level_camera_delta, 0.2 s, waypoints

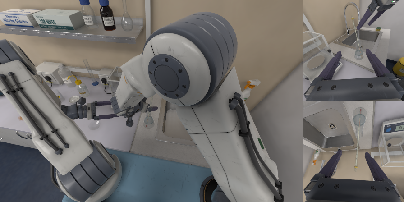R -14 485 399, 35 73 59, -86 -1 51, 76. L -199 518 399, 88 31 35, 37 0 -93, 80. Camera 731, 0 75 66, 100 0 0

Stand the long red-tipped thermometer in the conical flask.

R546483481500500500504 L500500500
